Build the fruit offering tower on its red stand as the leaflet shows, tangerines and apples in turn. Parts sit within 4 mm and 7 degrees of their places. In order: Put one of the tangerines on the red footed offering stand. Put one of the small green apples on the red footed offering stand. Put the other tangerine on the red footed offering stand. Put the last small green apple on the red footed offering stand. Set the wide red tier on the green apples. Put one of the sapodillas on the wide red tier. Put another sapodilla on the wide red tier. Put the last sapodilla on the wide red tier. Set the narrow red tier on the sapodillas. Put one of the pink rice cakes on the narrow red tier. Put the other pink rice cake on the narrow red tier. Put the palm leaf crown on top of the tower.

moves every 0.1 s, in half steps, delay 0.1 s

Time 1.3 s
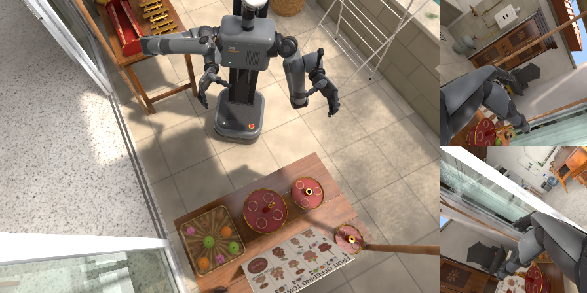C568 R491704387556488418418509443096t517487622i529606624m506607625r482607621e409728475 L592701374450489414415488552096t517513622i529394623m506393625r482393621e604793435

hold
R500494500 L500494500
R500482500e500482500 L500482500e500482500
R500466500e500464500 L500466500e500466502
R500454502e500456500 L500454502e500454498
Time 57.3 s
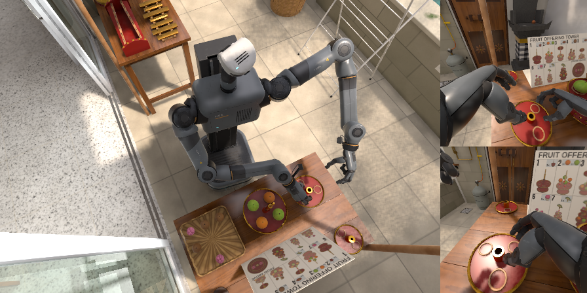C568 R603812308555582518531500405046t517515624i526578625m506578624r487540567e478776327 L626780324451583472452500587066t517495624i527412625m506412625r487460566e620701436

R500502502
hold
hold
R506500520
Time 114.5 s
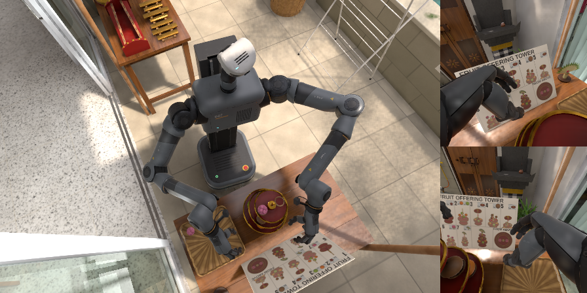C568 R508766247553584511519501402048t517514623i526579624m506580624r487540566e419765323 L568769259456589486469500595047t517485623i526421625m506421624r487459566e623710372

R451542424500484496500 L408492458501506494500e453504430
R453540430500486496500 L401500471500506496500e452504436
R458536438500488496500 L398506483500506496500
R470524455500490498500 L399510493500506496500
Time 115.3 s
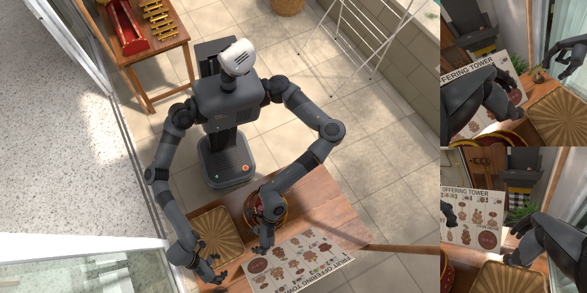C568 R494779226554582520535501406048t517514623i526579624m506580624r487540566e423761318 L524773252462592491479501598047t517485623i526421625m506421624r487459566e602713347

R498500498 L408540521500506500500
L414548524500508502500
L418556526500510502500e462538475
L420560526498512504500e458538478
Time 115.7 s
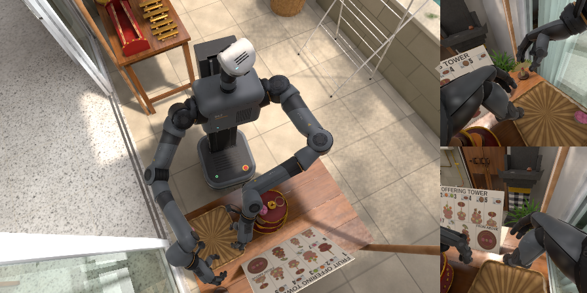C568 R493779225554582520535501406048t517514623i526579624m506580624r487540566e423761318 L504782257461592494484500599047t517485623i526421625m506421624r487459566e593720340

L420562524498512504500
L419560518498512504500
L419560512499514506500
L418560508501514506500e441546489
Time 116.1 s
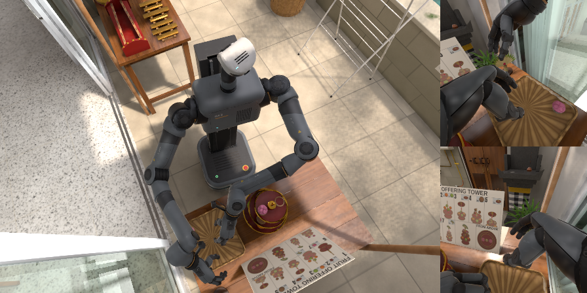C568 R493779225554582520535501406048t517514623i526579624m506580624r487540566e423761318 L485795262457590497494500600047t517485623i526421625m506421624r487459566e582729336

L416556504500516504500e433540492
L420552499498516504500e427538495
L428548499498514504500e432532500
L448534499498510504500
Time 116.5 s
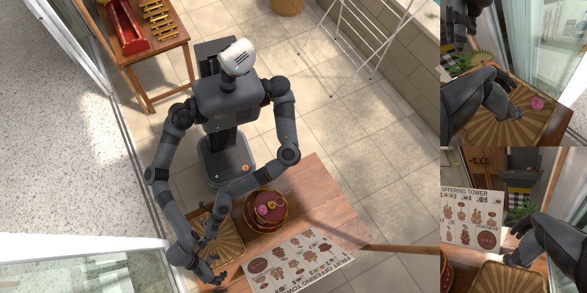C568 R493779225554582520534501406048t517514623i526579624m506580624r487540566e423761318 L467808263454589503506500600047t517485623i526421625m506421624r487459566e567739334

R502500502500498500500 L468520499
L486510497500502502500
L494504499
L498500498
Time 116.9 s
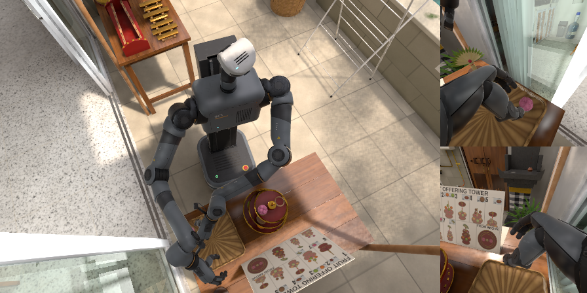C568 R493779225553582521535501406048t517514623i526579624m506580624r487540566e423761318 L460812263453588505510500599047t517485623i526421625m506421624r487459566e558743334

L498500500
hold
hold
L486520501
L472540503
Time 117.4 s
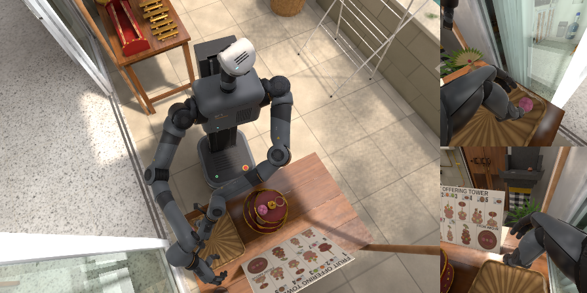C568 R493779225553582521535501406048t517514623i526579624m506580624r487540566e423761318 L460812263453588505510500599047t517485623i526421625m506421624r487459566e558743334

L472546503
L478542502498500500500t500497500i500503500m500503500
L484538501t500491500i499508500m500508500
L490532501t500498500i500502500m500502500
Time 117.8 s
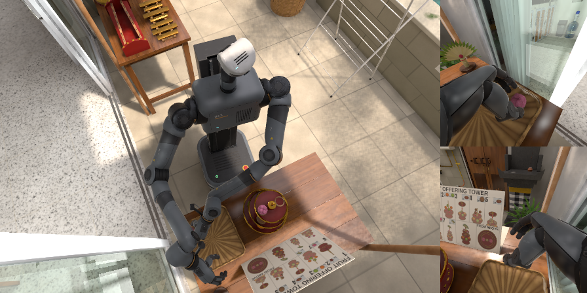C568 R493779225553582521535501406048t517514623i526579624m506580624r487540566e423761318 L454821264453588505511500599046t517485623i526422625m506422624r487459566e549750337

L494518501t500495500i500502500m500502500r500500499
L498506500500500500500t501493499i500503499m500502499r500500497
hold
Lt500494499m500503499r500500497
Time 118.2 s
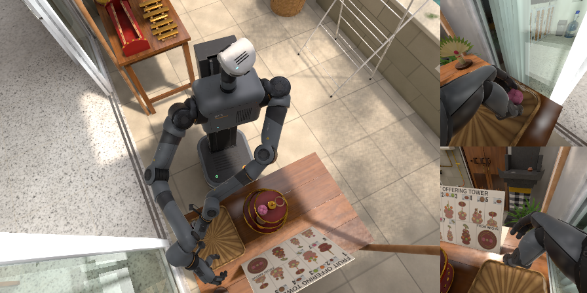C568 R493779225553582521535501406048t517514623i526579624m506580624r487540566e423761318 L453826264453588505511500599036t517479623i526426625m506426624r487459565e545753339

Li500504500r500500497
hold
L502494502t501494499m500503500r500500497
L506474501e519478486
